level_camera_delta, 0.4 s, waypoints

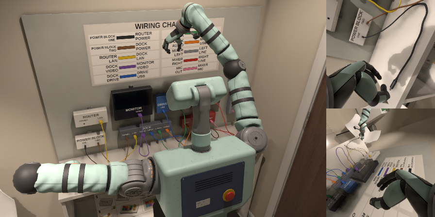R 51 301 1118, 13 84 52, -98 19 -6, 31, tips 13 17 105, 17 61 105, 4 61 105. L -440 880 828, -32 94 -8, 23 0 -97, 7, tips 15 -25 90, 15 -54 92, 5 -36 62. Base. Camera 921, 0 48 88, 100 -1 0

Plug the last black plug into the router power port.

R501500500500500500500t500499499i500500500 L501545500500498501499t500500499i500500500m500500500 B500500500
